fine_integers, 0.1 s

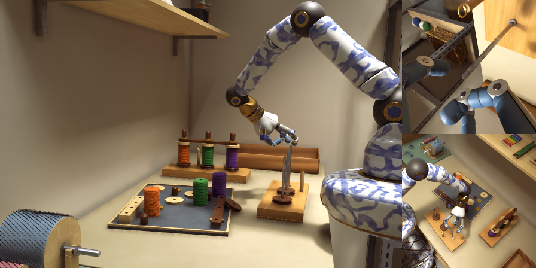R 344 -275 958, -64 -38 -66, 71 -61 -34, 44, tips 0 -34 139, -18 -10 99, -30 17 147. Base. Camera 258 1121 1189, 27 -95 -14, -96 -27 2
34364,-27500,95797,24885,13722,-12770,4369,0,-3427,13925,-1791,-1016,9882,-3040,1669,14653,0,0,0

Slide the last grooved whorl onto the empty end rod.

34364,-27506,95844,24880,13712,-12794,4568,0,-4180,14075,-1804,-1022,9926,-3427,1908,14699,15,-4,2
